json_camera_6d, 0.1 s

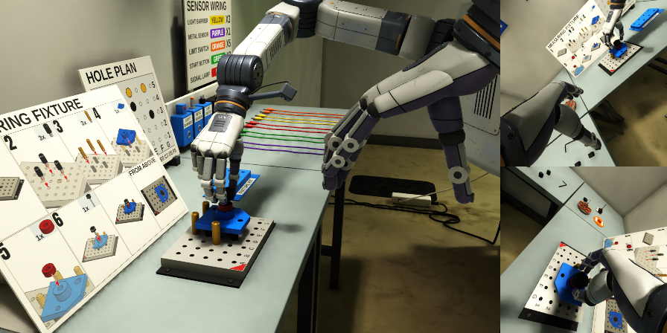R -44 44 826, 1 94 33, -40 31 -86, 40, tips 15 19 124, 24 74 125, 7 74 125, -10 40 65, -22 40 59. L 144 14 448, 0 94 33, 91 14 -40, 96, tips 15 12 123, 21 -106 124, 4 -106 125, -13 -107 122, -28 -104 102. Base. Camera 415, -1 -94 -33
{"right": {"position": [-0.044, 0.044, 0.826], "rotation": [0.918, 0.125, -0.377, -0.397, 0.309, -0.864], "gripper": 0.040, "thumb": [0.015, 0.019, 0.124], "index": [0.024, 0.074, 0.125], "middle": [0.007, 0.074, 0.125], "ring": [-0.010, 0.040, 0.065], "little": [-0.022, 0.040, 0.059]}, "left": {"position": [0.144, 0.014, 0.448], "rotation": [0.425, -0.303, 0.853, 0.905, 0.139, -0.402], "gripper": 0.096, "thumb": [0.015, 0.012, 0.123], "index": [0.021, -0.106, 0.124], "middle": [0.004, -0.106, 0.125], "ring": [-0.013, -0.107, 0.122], "little": [-0.028, -0.104, 0.102]}, "base": [0.000, 0.000, 0.000]}

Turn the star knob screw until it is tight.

{"right": {"position": [-0.044, 0.044, 0.827], "rotation": [0.992, 0.033, -0.120, -0.124, 0.331, -0.936], "gripper": 0.040, "thumb": [0.015, 0.019, 0.124], "index": [0.024, 0.073, 0.125], "middle": [0.007, 0.074, 0.125], "ring": [-0.010, 0.040, 0.066], "little": [-0.021, 0.039, 0.060]}, "left": {"position": [0.144, 0.015, 0.447], "rotation": [0.425, -0.303, 0.853, 0.905, 0.139, -0.402], "gripper": 0.096, "thumb": [0.015, 0.012, 0.123], "index": [0.021, -0.106, 0.124], "middle": [0.004, -0.106, 0.125], "ring": [-0.013, -0.107, 0.122], "little": [-0.028, -0.104, 0.102]}, "base": [0.000, 0.000, 0.000]}
